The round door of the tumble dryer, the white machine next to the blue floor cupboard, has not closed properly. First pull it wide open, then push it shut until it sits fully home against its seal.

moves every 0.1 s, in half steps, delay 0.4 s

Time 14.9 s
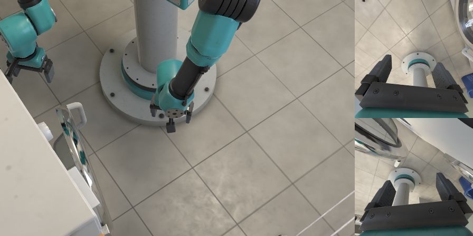C561 R395806454500600500402500520094 L497822429499600500402499520094

hold
R499500507 L494504505499502498500
R497500520 L487508514499506498500
R492500536 L474514523496512497500
R489500549 L462520531494516497500
R487500557 L453522536491518496500
R487500557 L454522538490518494500
R487502557 L452522537489520497500
R485502558 L446522540486520499500
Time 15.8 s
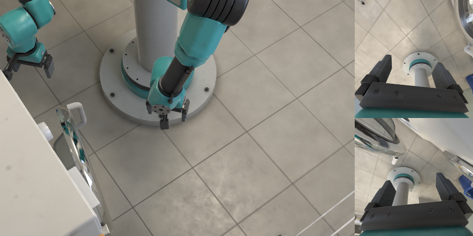C561 R394806461500600500402500520094 L492825434501600498404501528094

R483500559 L444522539483520502500
R482500564 L438524542482522505492
R481502567 L436524541480522508500
R476500571 L433524540477522512490
R475500572 L432524538477520517500
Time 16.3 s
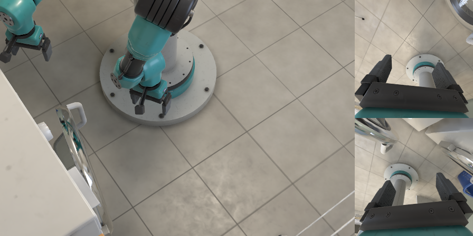C561 R390806477500600500402500520094 L479831445501599486411508545094

R474502570 L435524535479518520495
R472502571 L436524534480518522500
R471500570 L441522529481518524494
R473500564 L442522526479516525500
R476502553 L441524522479516525495
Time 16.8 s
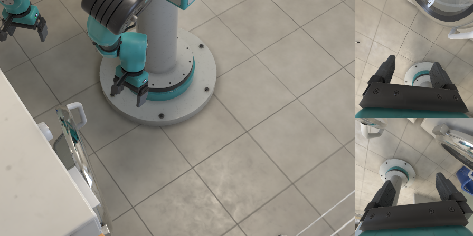C561 R384806497500600500402500520094 L461838456484593468421507560075

R480500540 L442526519479516525500
R485500528 L446526517480514526496
R492500515 L450524513483512523500
R497500506 L457520509485510519500
L467516506488508515500
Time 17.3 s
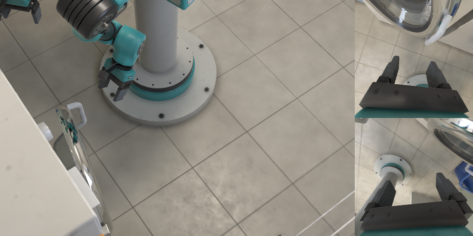C561 R377806512500600500402500520094 L444845462458580456430503571064

L480512504492506511500
L489508501495504507500
hold
hold
L497502499500500500490
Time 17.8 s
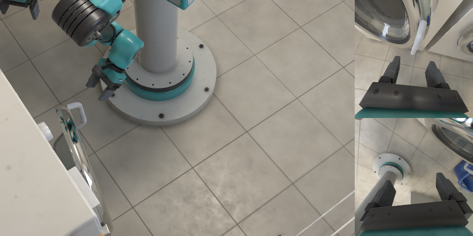C561 R376806514500600500402500520094 L433850465442566452436500577060

L485514490
L474530477
L462546466
L453552462
L459544465
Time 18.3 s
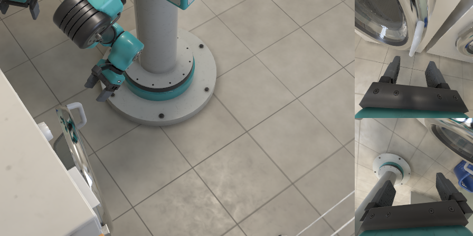C561 R376806514500600500402500520094 L432851464440564452437500578050

L471534475500502500460
L481522485502502499460
L489512492502500499460
L495504496
hold
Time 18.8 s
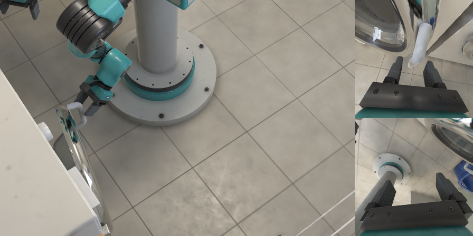C561 R376806514500600500402500520094 L421863455440564452437500578050

hold
L500500500500500500460
hold
hold
hold
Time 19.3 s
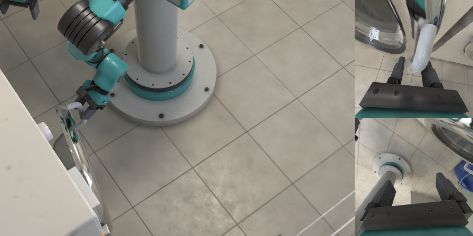C561 R376806514500600500402500520094 L420865454440565452437499578032

L511500503500502500500
L532500510501506502500
L562500515504508503500
L588500517504512503500
L601500515505514502500
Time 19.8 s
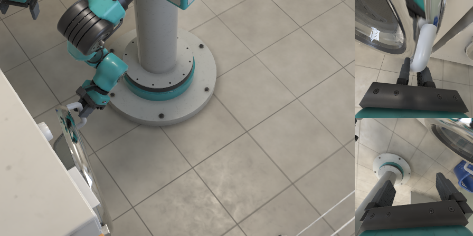C561 R376806514500600500402500520094 L420865454441564452438502578019

L607502509504514500500
L608502504504512500500
L609502497504512500500
L606502491504512500500
L607502484504512500500
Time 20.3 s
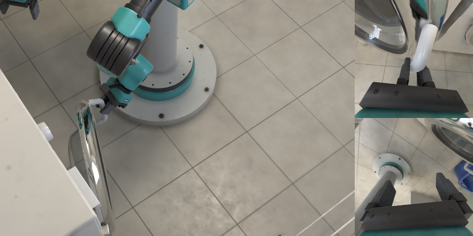C561 R376806514500600500402500520094 L444865458435564459449502586019

L608502477504514500500
L608502473504514500500
L605502467504512500500
L602502462504512500500
L603502455504514498500
